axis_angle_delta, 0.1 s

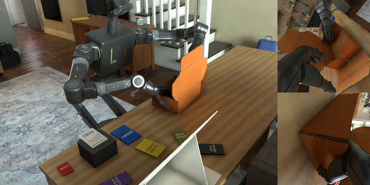R 597 -93 30, 75 -1 -66, -6 99 -8, 7, tips 14 31 123, 21 54 124, 4 52 124, -13 52 122, -28 54 109. L 542 225 152, 38 -19 -90, -6 97 -23, 80, tips 15 1 126, 21 -92 126, 4 -95 125, -12 -94 121, -28 -94 107. Base. Camera 1282 -980 728, -63 61 -48, 72 69 -6

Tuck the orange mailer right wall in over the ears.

right position: 0.0 -0.1 -0.8; rotation: -0.77 -0.64 0.02 2.4; gripper: 0.0; thumb: 0.0 0.5 -0.1; index: 0.0 -0.1 0.0; middle: 0.0 -0.1 -0.1; ring: 0.0 0.0 0.0; little: 0.0 0.0 0.0
left position: -0.2 3.9 -0.7; rotation: 0.69 -0.62 0.38 2.7; gripper: 6.9; thumb: 0.0 -0.4 -0.1; index: 0.0 0.3 0.0; middle: 0.0 1.0 0.0; ring: 0.0 0.6 0.0; little: 0.0 0.7 0.2
base: 0.0 0.0 0.0
